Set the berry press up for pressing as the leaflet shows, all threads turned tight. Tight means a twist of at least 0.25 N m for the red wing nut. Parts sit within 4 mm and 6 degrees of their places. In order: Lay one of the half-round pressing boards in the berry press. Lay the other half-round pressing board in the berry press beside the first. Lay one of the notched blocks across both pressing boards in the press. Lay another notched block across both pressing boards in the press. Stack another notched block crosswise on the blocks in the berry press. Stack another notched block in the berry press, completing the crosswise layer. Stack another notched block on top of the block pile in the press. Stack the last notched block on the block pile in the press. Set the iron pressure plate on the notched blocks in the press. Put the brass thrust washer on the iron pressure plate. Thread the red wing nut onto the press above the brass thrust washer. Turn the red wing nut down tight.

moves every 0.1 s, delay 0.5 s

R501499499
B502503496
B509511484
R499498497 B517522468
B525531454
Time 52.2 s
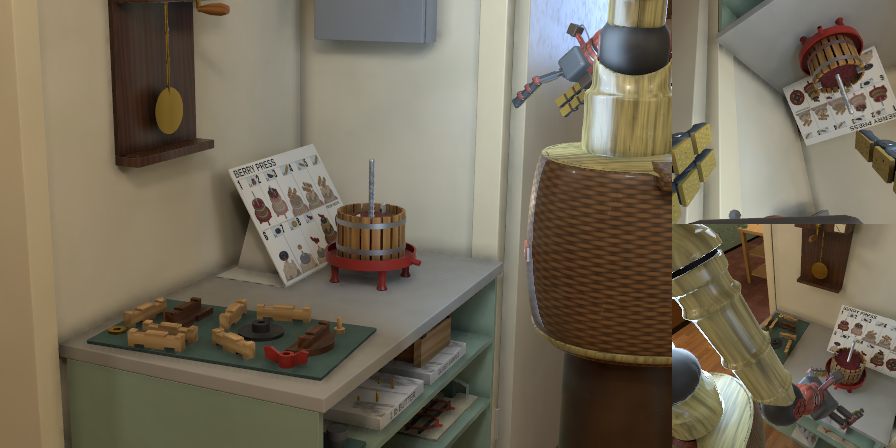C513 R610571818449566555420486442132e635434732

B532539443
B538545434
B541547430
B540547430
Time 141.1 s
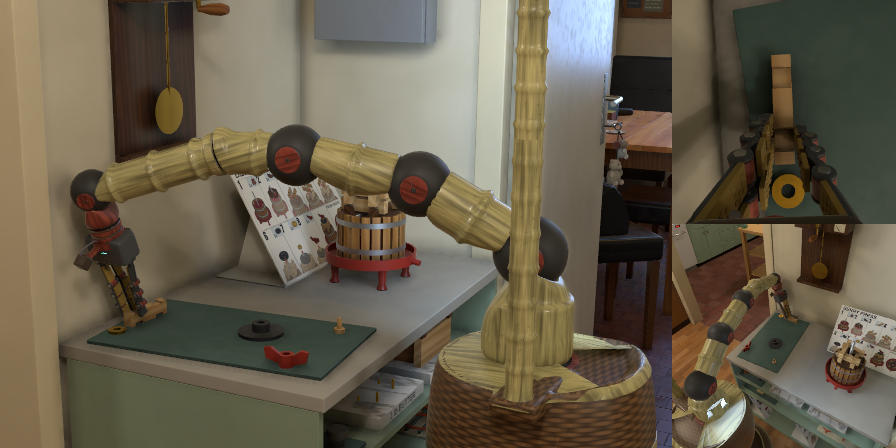C513 R399666759519593532586500449020e486579711

R502478500
R505474501500499500500
R517469505500497500500
R532466510500494500500
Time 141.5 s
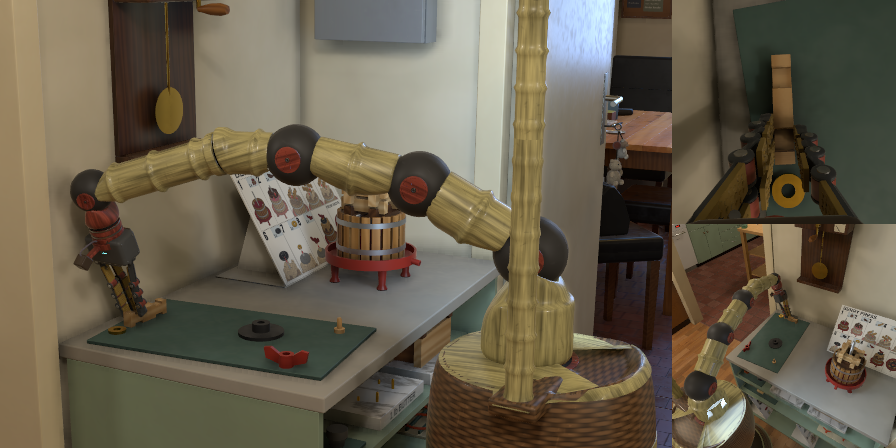C513 R399666759519593532586499449019e486579711

R543464514500492500500
R549465516500490500500
R552467517500489499500
R554468518500488499500
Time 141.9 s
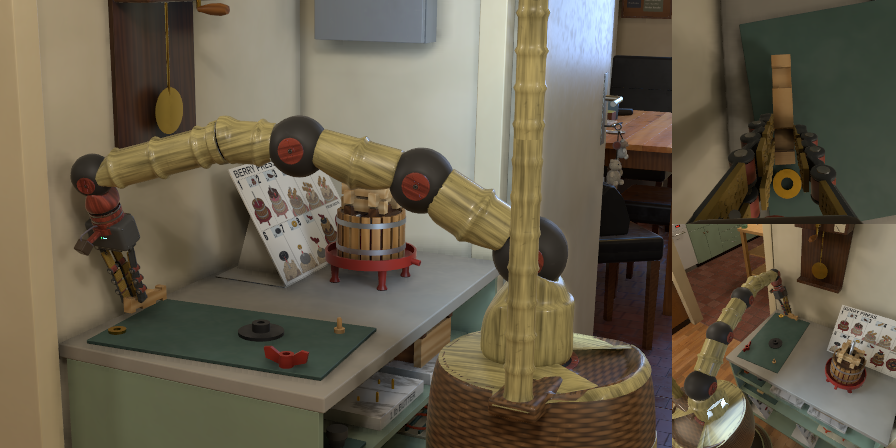C513 R401656760519593532587500451019e489571710

R556469519499487499500
R558470520499486499500
R559472520500485499500
R559474521500484499500
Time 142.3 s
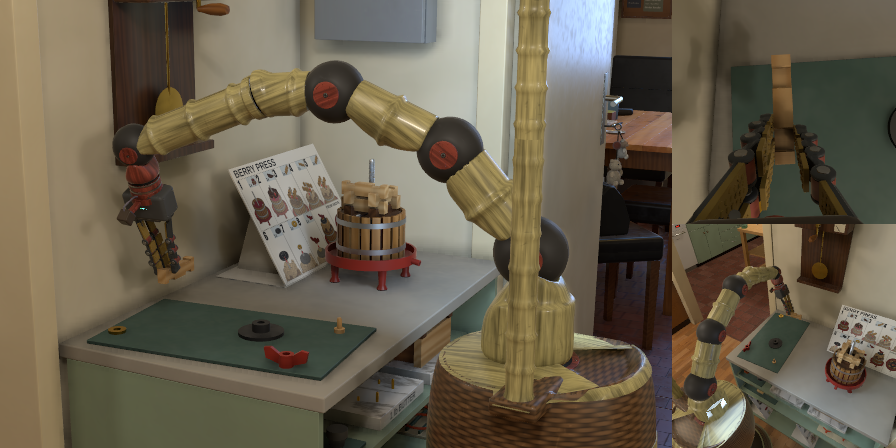C513 R421642767513593535594501465019e508545711

R559476521500484499500
R559477522500484499500
R560478522500483499500
R560479522500483499500
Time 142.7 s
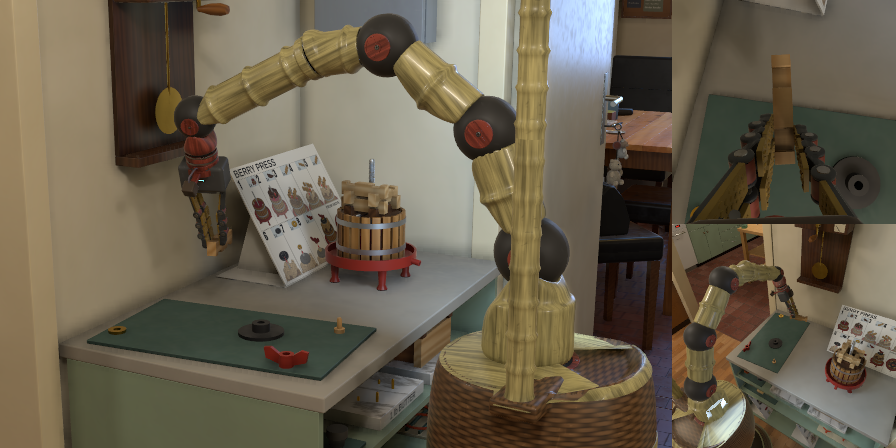C513 R445630776505593537599501486019e531527709

R560480523500483500500
R560481524500483499500
R560482525500483499500
R559483526501483499500
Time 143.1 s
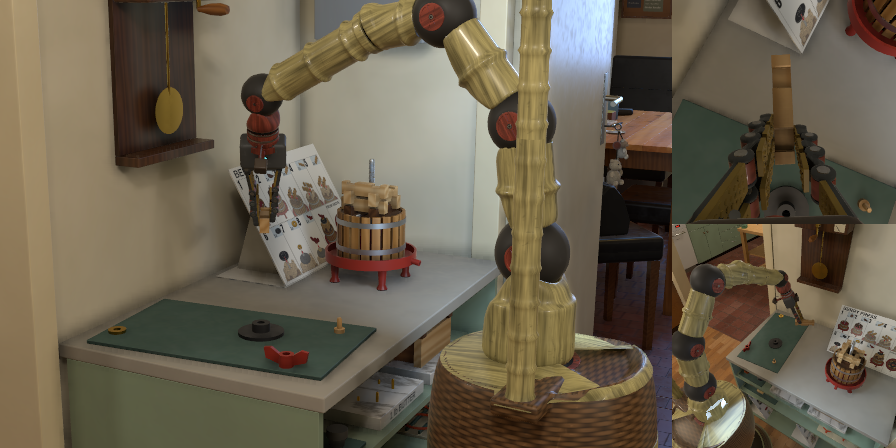C513 R470621785496593537599500511019e555516706

R559484527501483499500
R558485528501483499500
R557486531500484499500
R556487533500484498500
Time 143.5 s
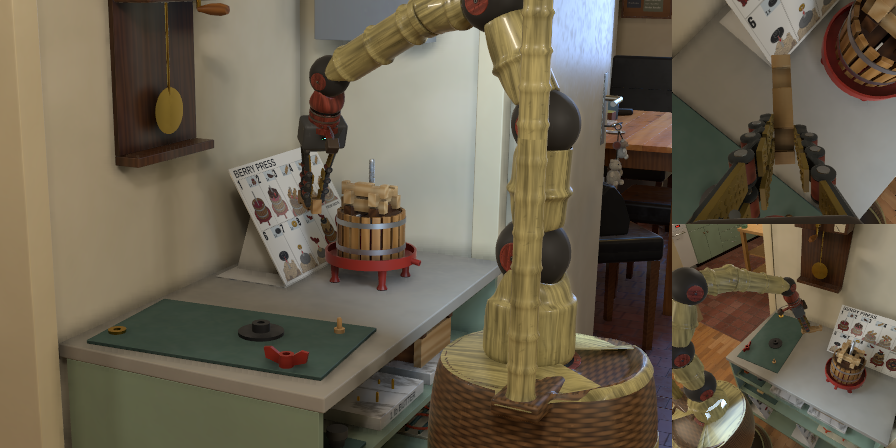C513 R496613796486593534593501537019e572511700

R554489537501484498500
R552491540501485499500
R545494546500486499500
R535497553501487499500
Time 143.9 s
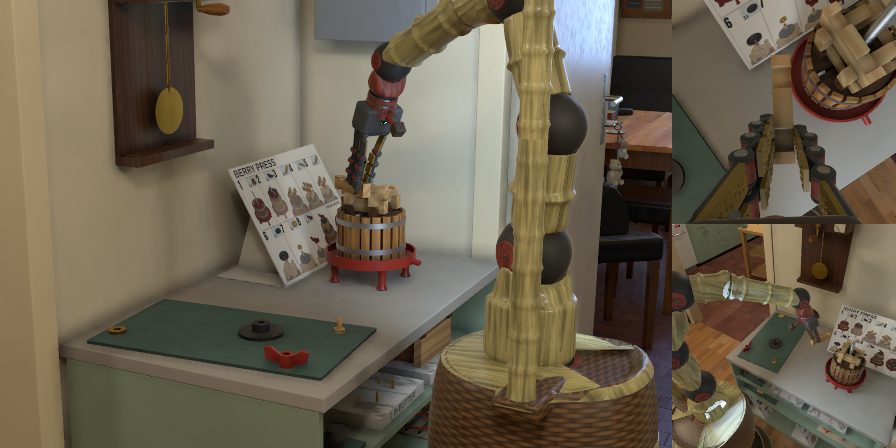C513 R521607808477593530581501559019e580509699

R514503553501488499500
R491508548501490499500
R476510536501492499500
R471510524502494500500
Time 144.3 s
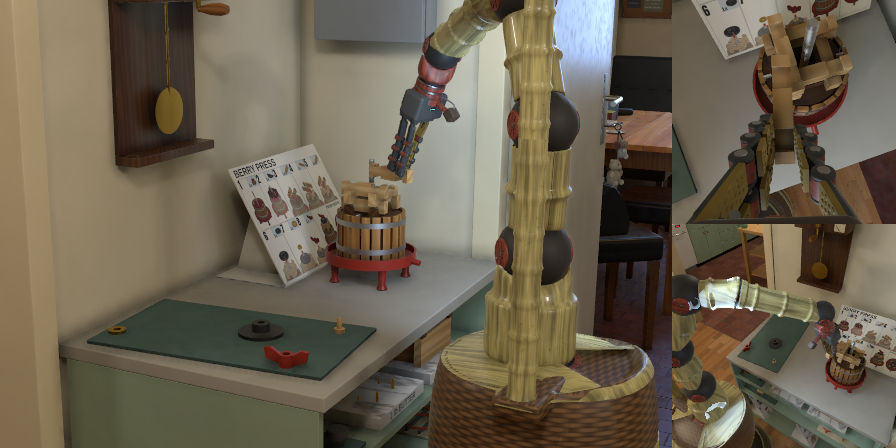C513 R542603826471593523565501576019e582511711

R475510512502496501500
R482509506
R490505502
R496502500500500500500
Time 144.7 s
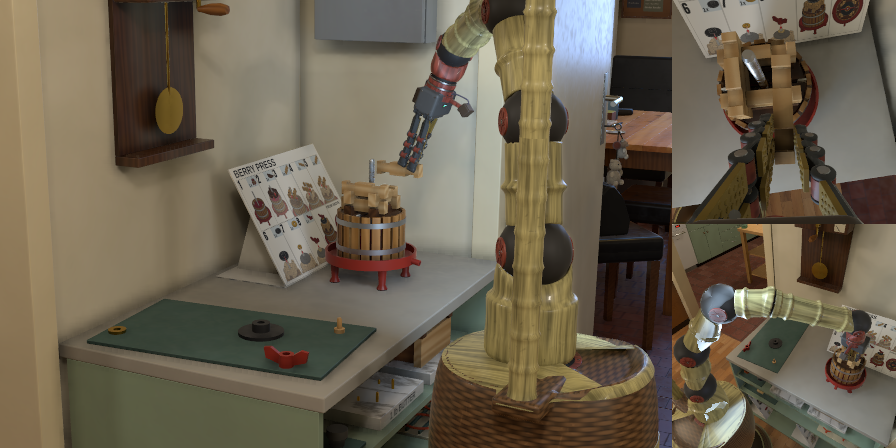C513 R542607847469593518553501585019e579519733

hold
hold
hold
hold
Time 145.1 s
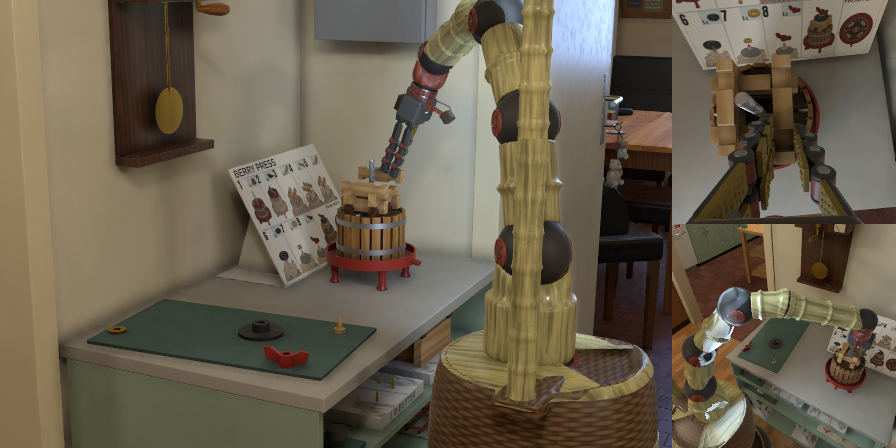C513 R534611852468593518550500587019e576522738

R500498498
R498498497
Re498496502
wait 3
R500499498
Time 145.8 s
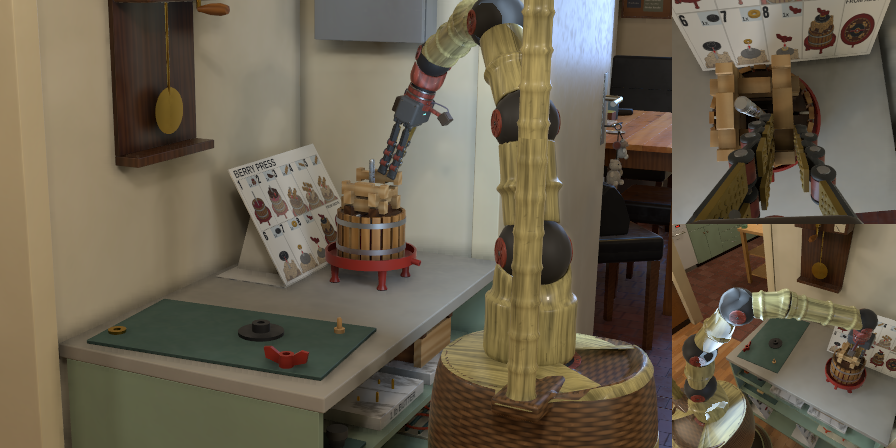C513 R533612852468593518550500587019e576522739

R500501498501499500500
R500503499
R500504499
R500505499
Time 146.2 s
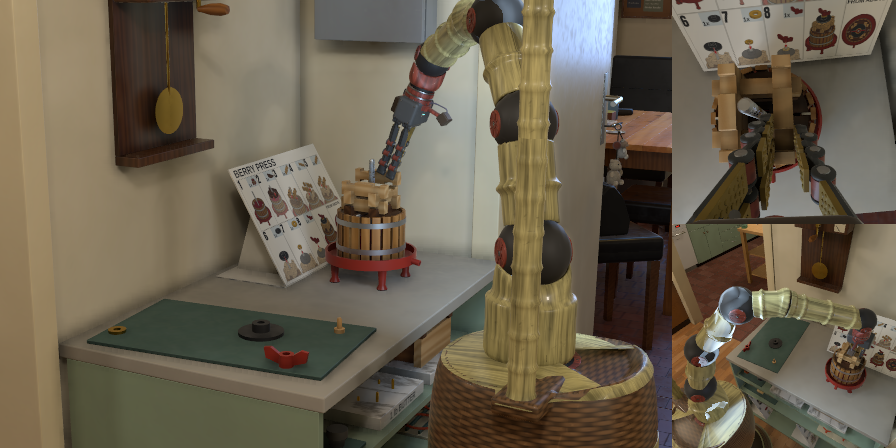C513 R533612851468593518550500587019e576521739

R500505499
R501505498
R501504498
hold
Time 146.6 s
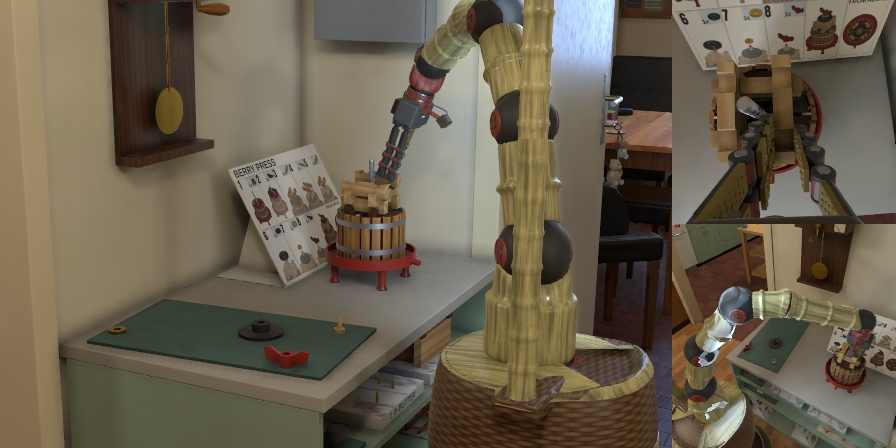C513 R533613851468593518549500587019e575522739

hold
R500498499500500500510
R500497499500500500507
hold
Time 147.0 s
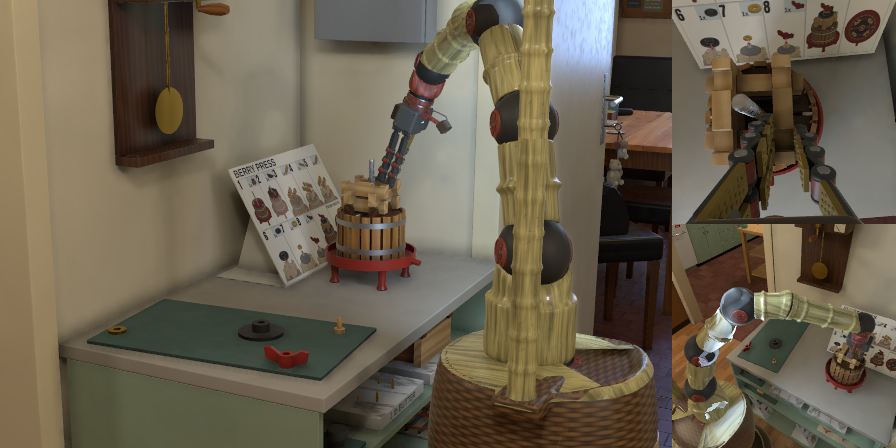C513 R533616851468593518549500587019e575522739

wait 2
R501496498
R504488496
R506478492
R501473479
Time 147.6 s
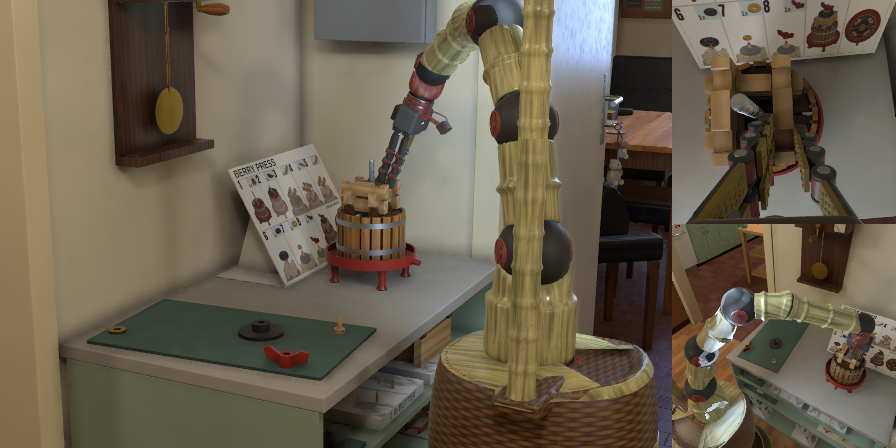C513 R533616851468593518549500587024e575522740

R492475464500501500532
R481484451
R474495445499501499500
R471508445498501499500
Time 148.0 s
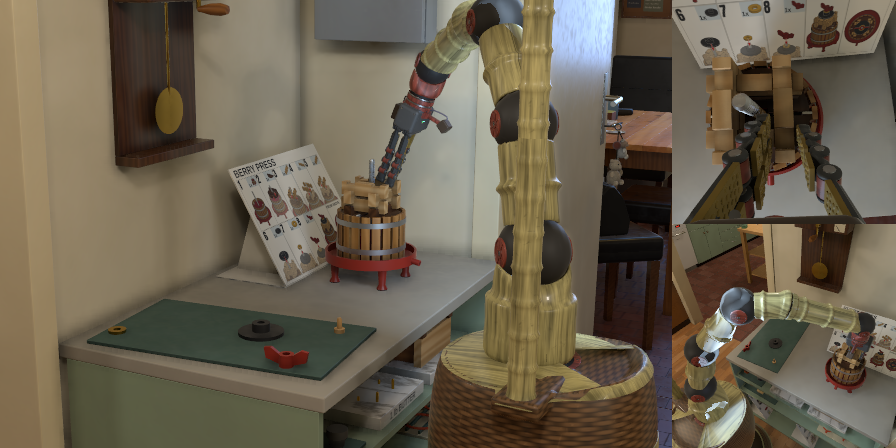C513 R534613851468593518549500587027e576521737

R469517449499501499500
R469524451499501499500
R469527451499502500500
R470528452498502500500
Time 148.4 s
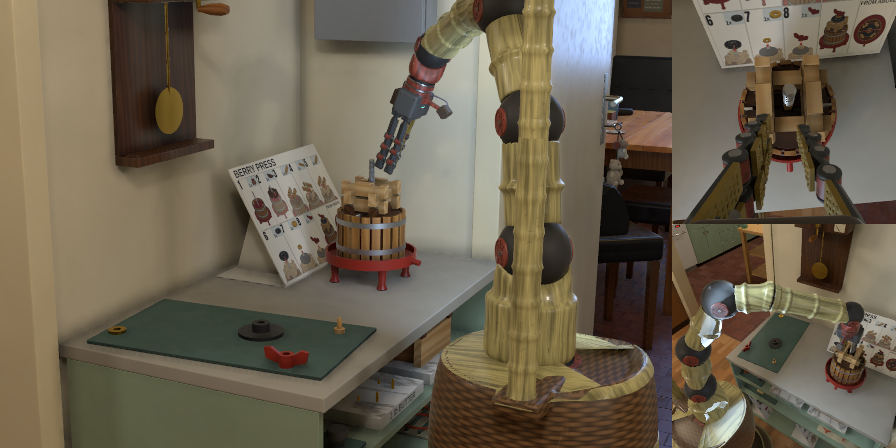C513 R529606834468593519550499587027e577514721

R470529453
R469529453499501499500
R469528452499501499500e491499492
R469526451499501500500
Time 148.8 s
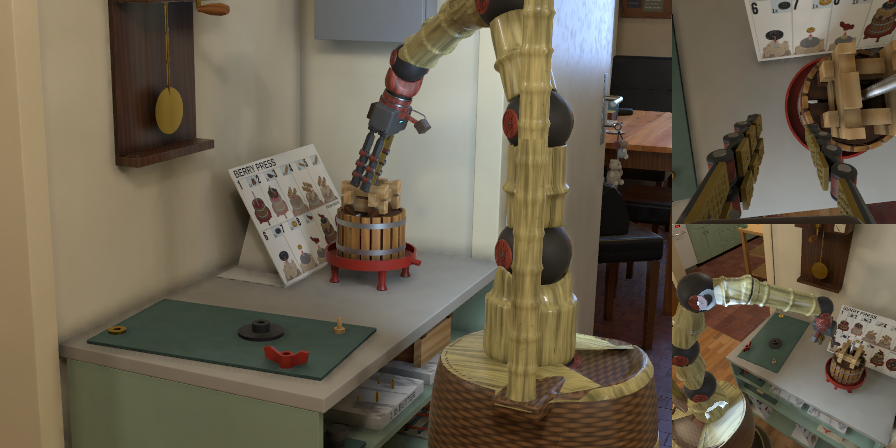C513 R516614813470594519552499585053e576511709

R469524451498502500500
R469524450
R468522450499501500500
R468522451499501500500
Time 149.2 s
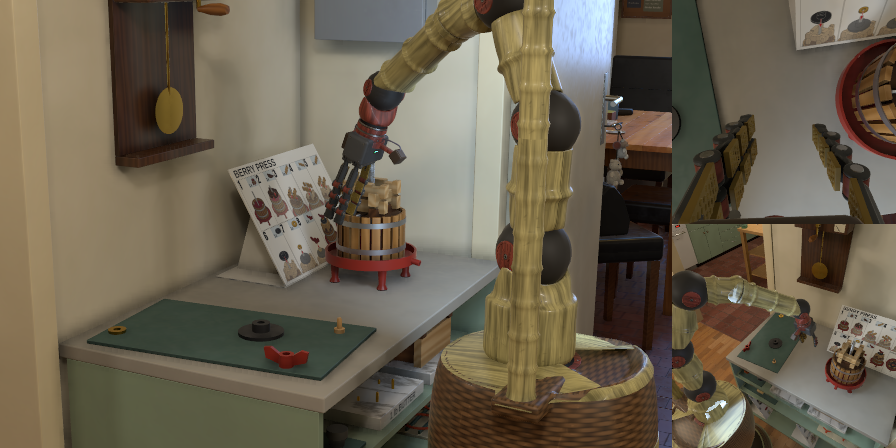C513 R502627792472594519554499584059e573511703

R468522452
R471523457498501501500
R474522463
R479520472
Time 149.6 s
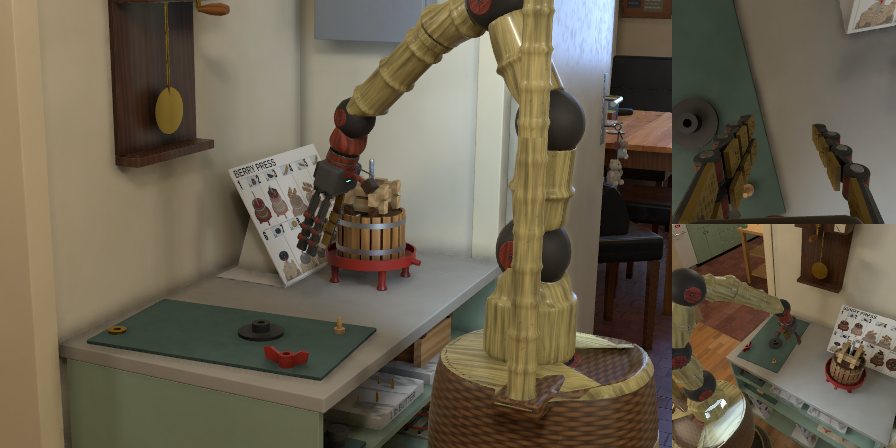C513 R489639771474595519556499583059e569512700

R483517479499500500500
R489514485
R492510490
R496504495
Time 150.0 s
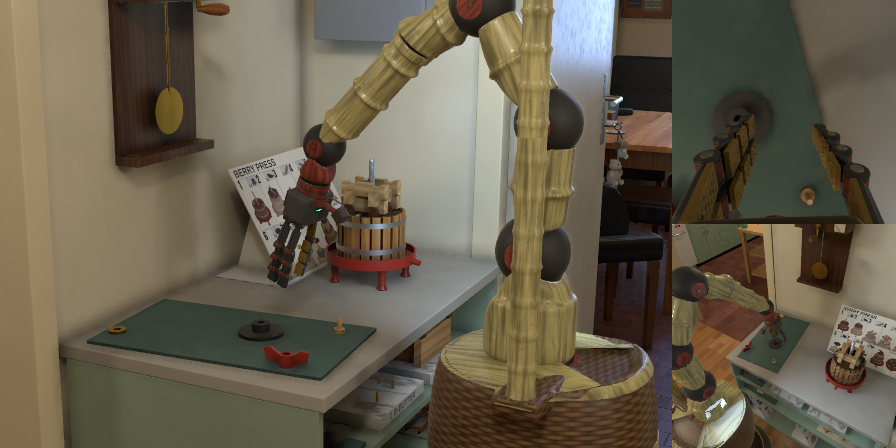C513 R476649752475595519558499581059e560514699

hold
hold
hold
hold
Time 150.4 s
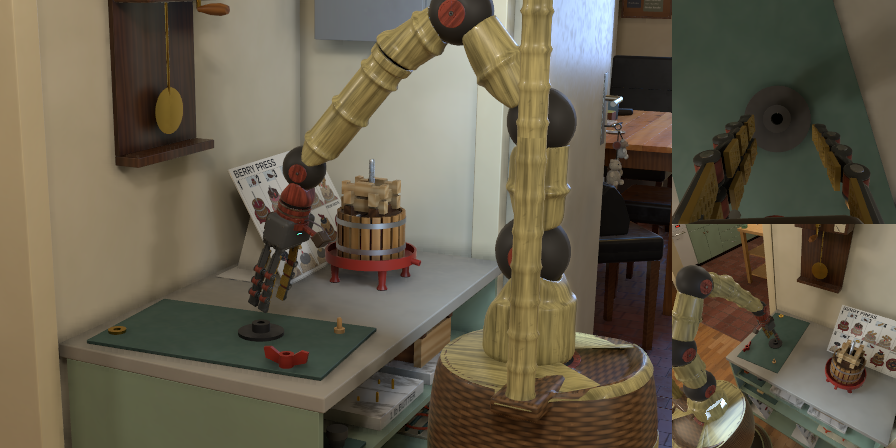C513 R469657743476595518559499581059e553517699

hold
R502499502
hold
hold
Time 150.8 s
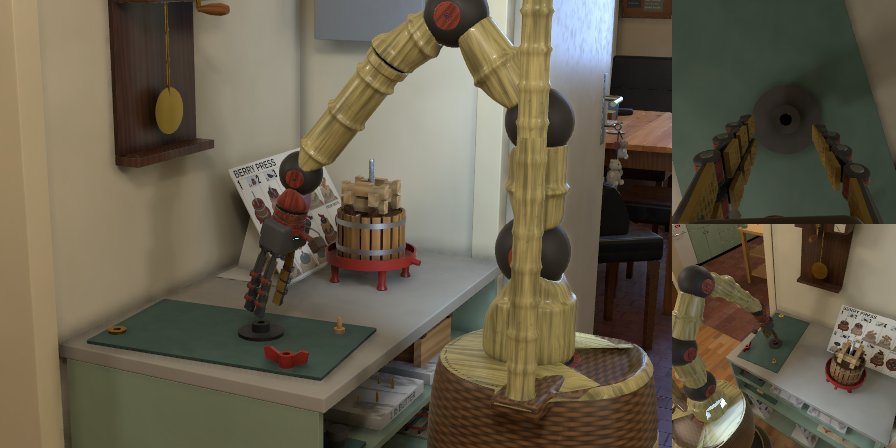C513 R468657742475595518558500581059e553517699

hold
R500505502e496509502
R498512504
R497518505
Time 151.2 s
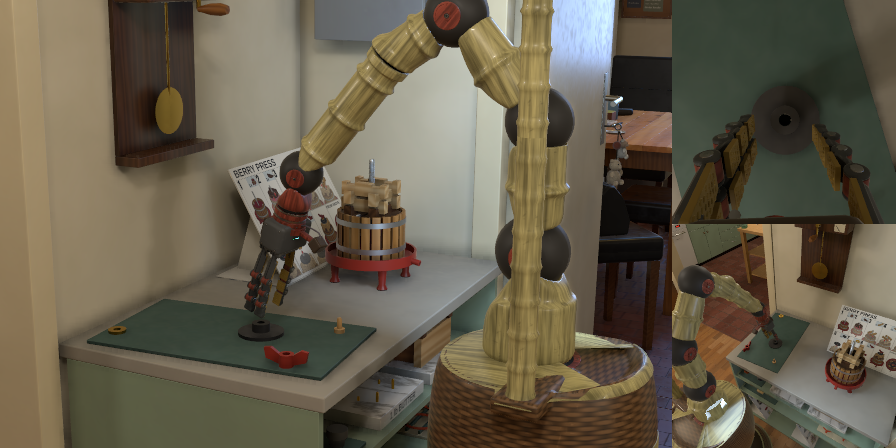C513 R468658742475595518558500581059e553517700

R495516505500500501460
R497515503500500501460
R498509502500500501460
hold
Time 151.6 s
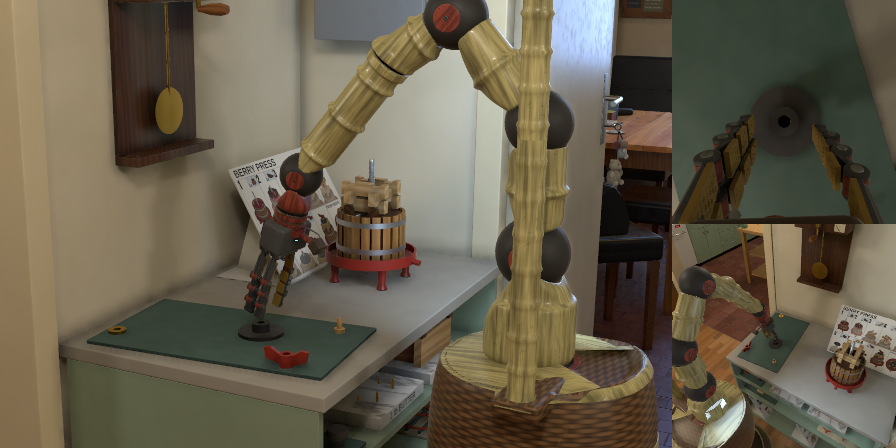C513 R468661743476595518558500581059e552520700

R501500501500500500460
R502498500500500500460
R501499500500500500460
hold
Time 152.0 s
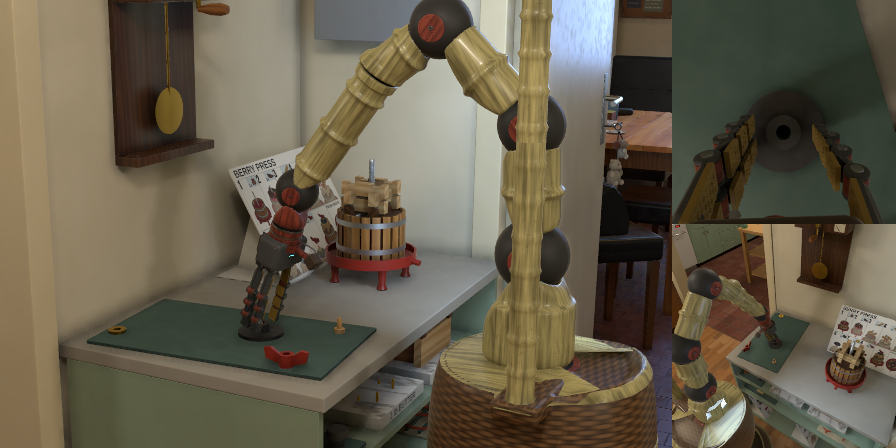C513 R465667745475595518558500581055e547523703

hold
R501491500
R503483503
R509474516
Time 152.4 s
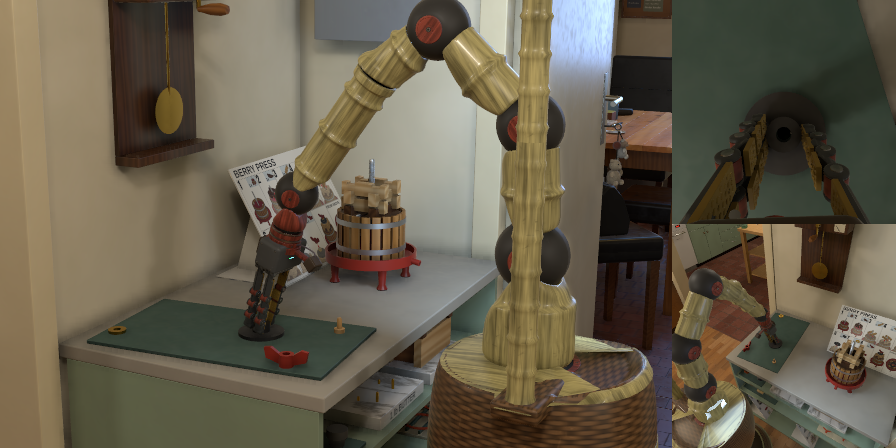C513 R465667745475595518558500581035e546523703

R517468529500501500500
R522464540500502500500
R524461545
R525461547501502500500
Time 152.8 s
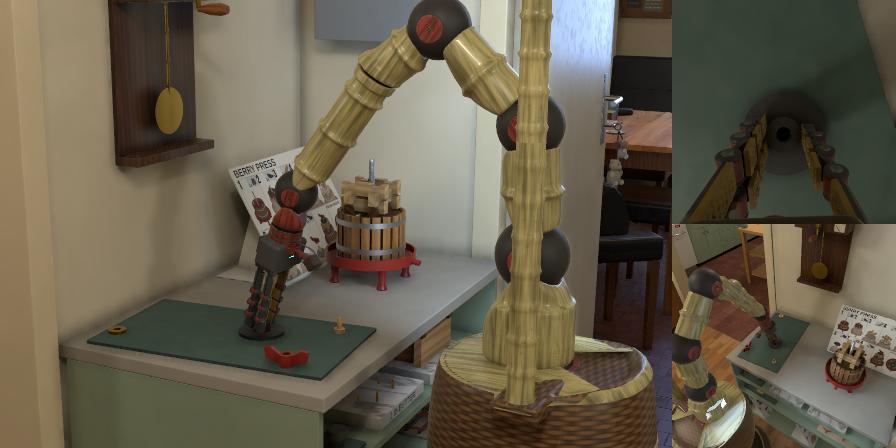C513 R466665745475595518558500581035e548522702

R524460547501503500500
R524460546501503500500
R523459546501502500500
R524459546501502500500
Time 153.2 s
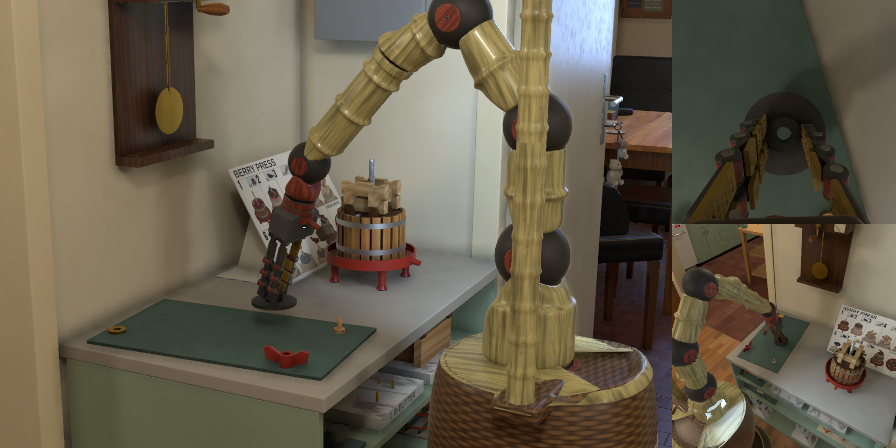C513 R474651760475595517559501580035e558517704

R524459547501503500500
R523459547501503500500
R523460546501503499500
R524460546501503499500
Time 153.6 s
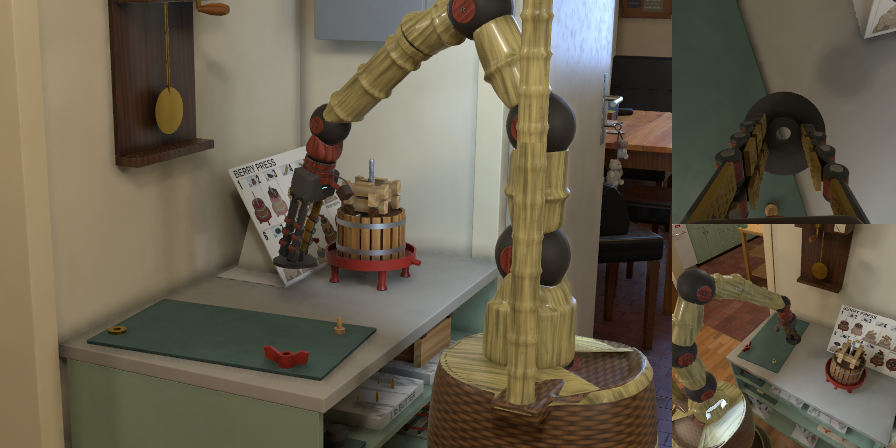C513 R484635780475595518562501579035e565514705

R525460545501503500500
R525460546
R526461546502502500500
R528465546502503500500
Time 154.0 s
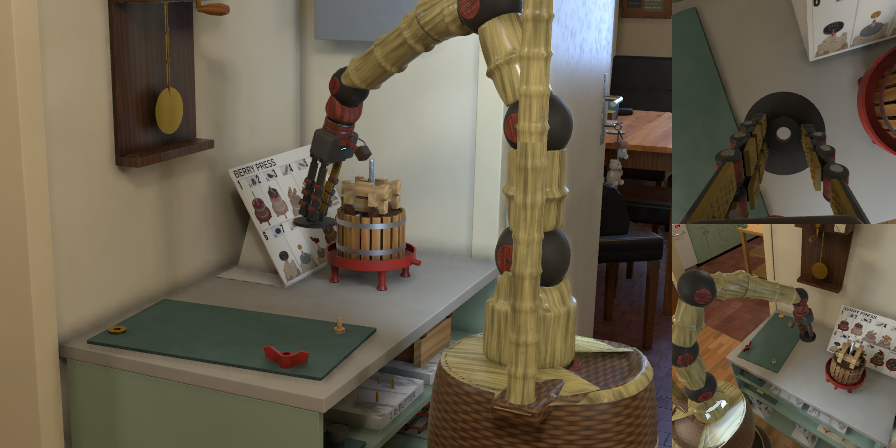C513 R493619800476595519565501576035e568513709

R529469545501503500500
R528475542
R527483538501501499500
R524491531
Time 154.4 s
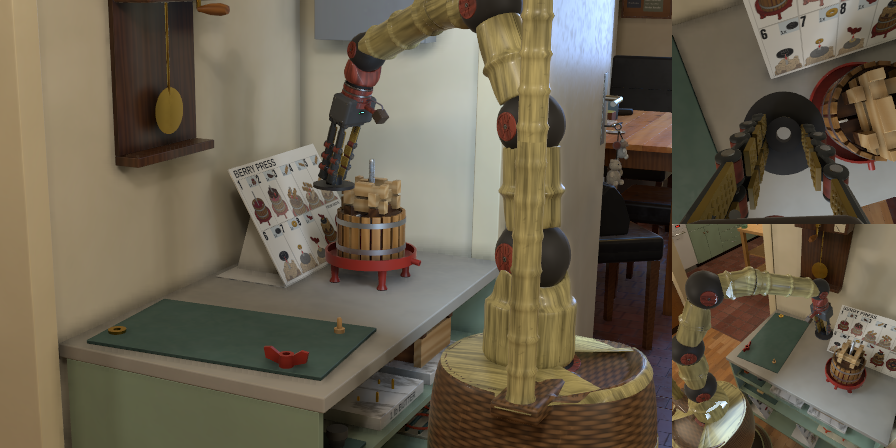C513 R504603820477595519567501574035e569514716

R521497524501502500500
R515501516
R511503509
R506501503
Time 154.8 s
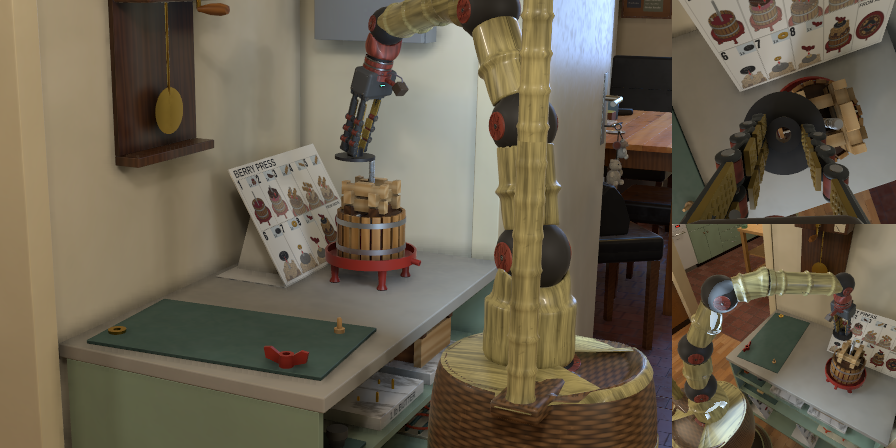C513 R516594839478595520569501573035e570517727

R502498500501500500500
hold
R500497498
hold
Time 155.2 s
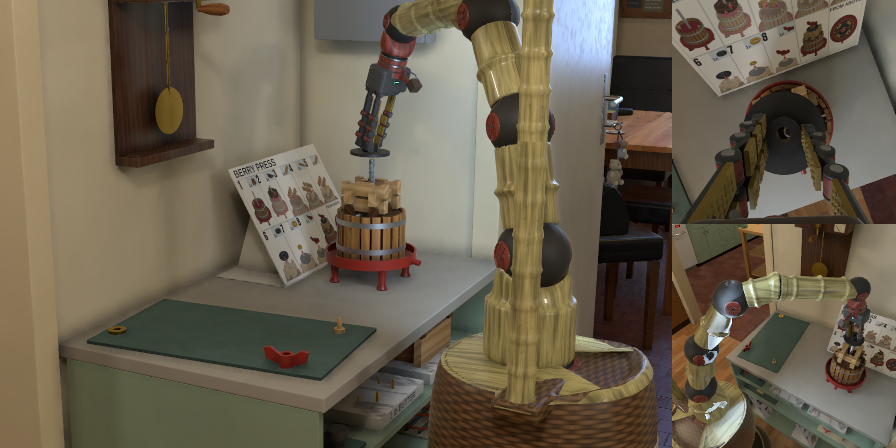C513 R523595847478595521570501571035e571520733

hold
R501496497
R500496496
hold
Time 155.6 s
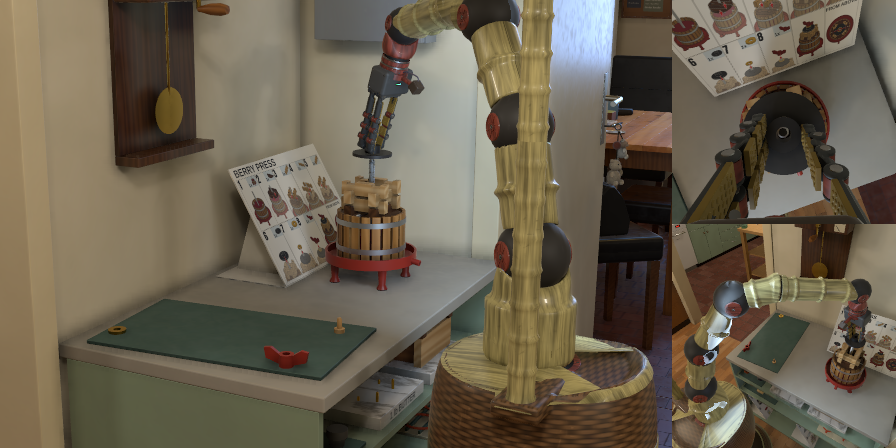C513 R523595848478595521570500571035e571520733

hold
hold
R501499499500500499500
R501501500499500499500
R500502500499500499500
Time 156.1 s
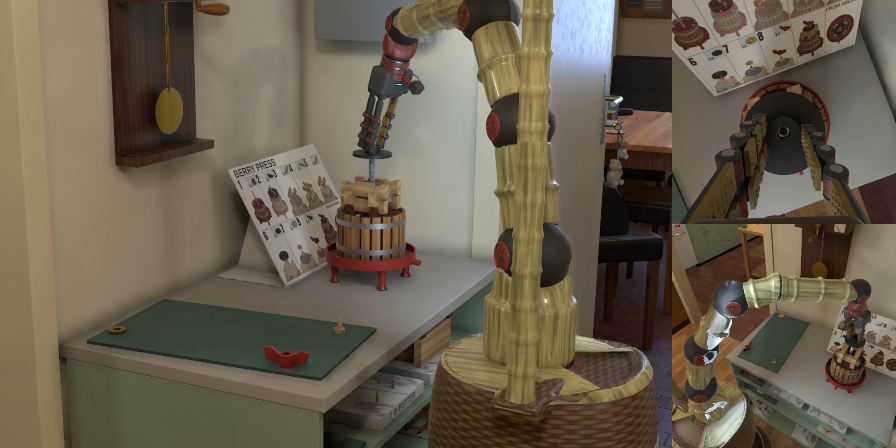C513 R523595847478595521570500571035e571519733

R500503499
R501505498
R501506498
R501507498
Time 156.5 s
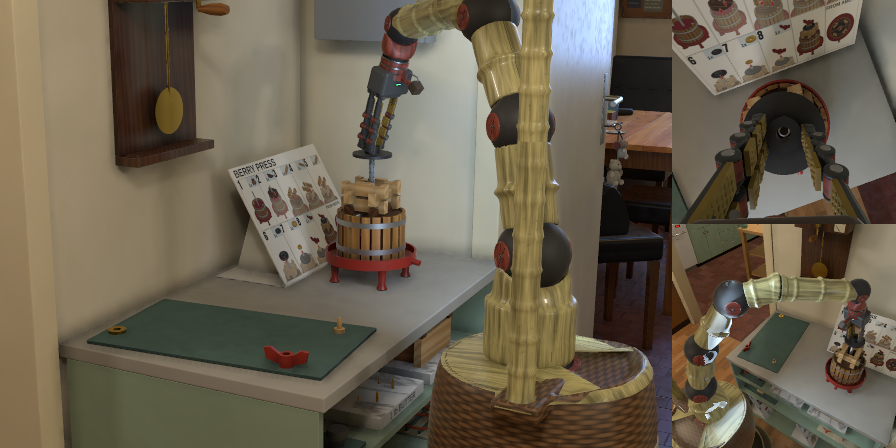C513 R523596847479596521570500571035e570520734

R501508498
R500504498
R500499498
hold
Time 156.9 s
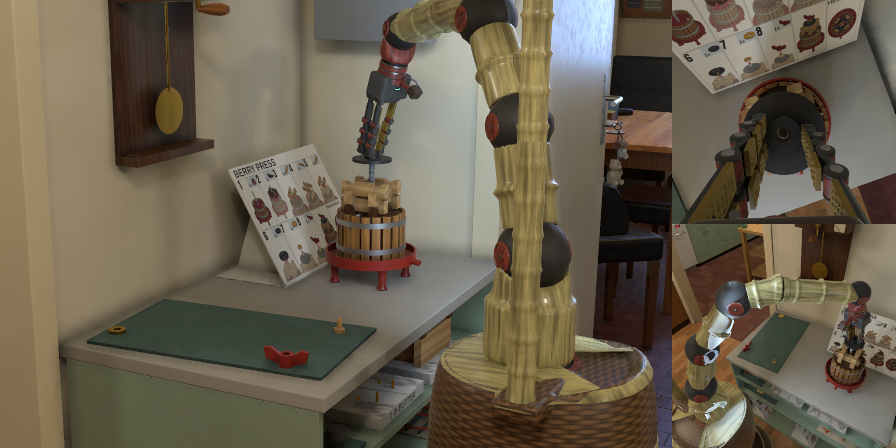C513 R523599848479596520570500571035e570520734

hold
R501503499
R501509499
R501512498
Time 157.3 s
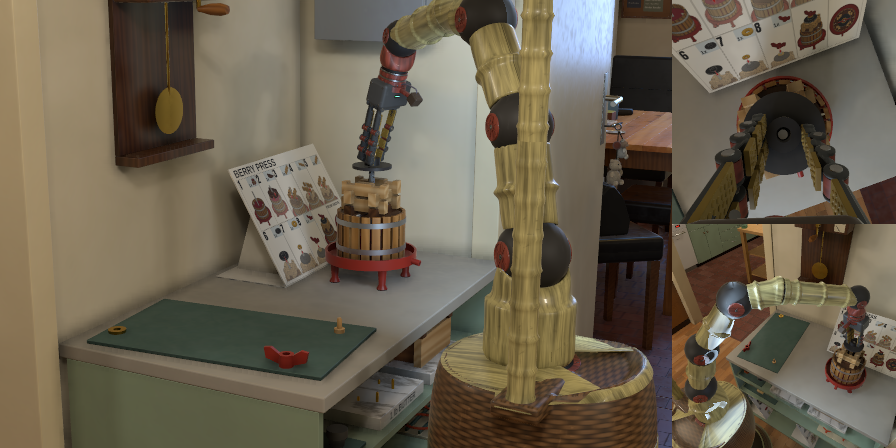C513 R523602848480596520570500571035e570521735

R500510498
R500508498
R500506498
R501502498
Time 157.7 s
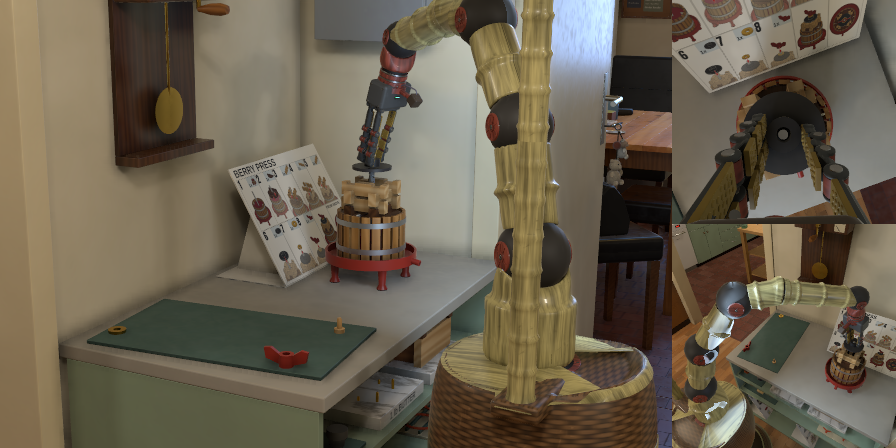C513 R523605848480596520570500571035e570521735

hold
hold
hold
R500498499500500500510
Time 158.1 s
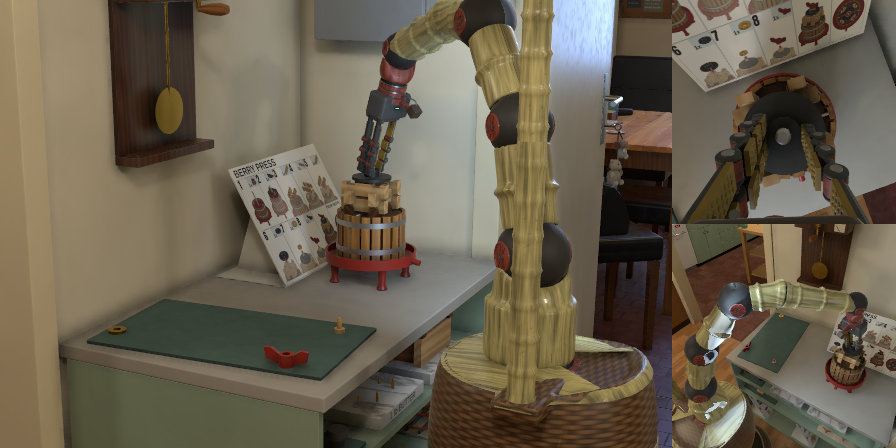C513 R523610848480596520570500571035e570522736

R500498499500500500511
hold
hold
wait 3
R501497498
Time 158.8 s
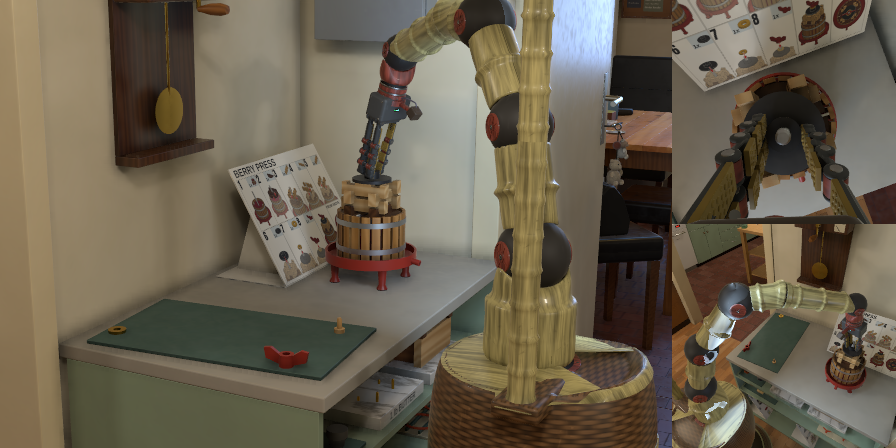C513 R523610848480596520570500571035e570522736

R502490497
R504482495
R506472493
R505469489
